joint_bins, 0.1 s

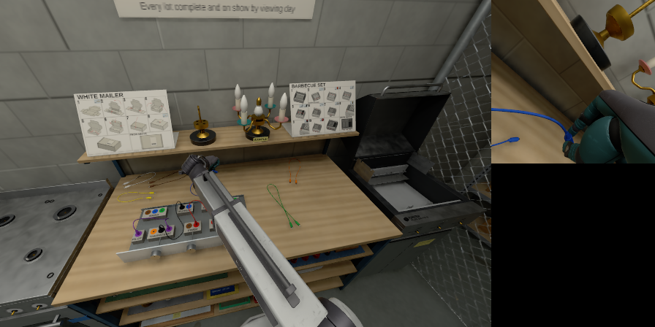R joints -22 95 136 -44 -64 42, 762 153 227, 17 -31 -94, 93 -25 25, 0, tips 13 41 122, 16 63 122, 6 35 77, -8 29 67, -17 31 60. Torso joints 692. Base. Camera 38 152 825, 77 -18 -61, -23 -97 0

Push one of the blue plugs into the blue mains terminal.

130 138 127 132 121 142 0 128 128 128 128 128 128 128 128 128 128 128 128 128 128 128 128 128 128 128
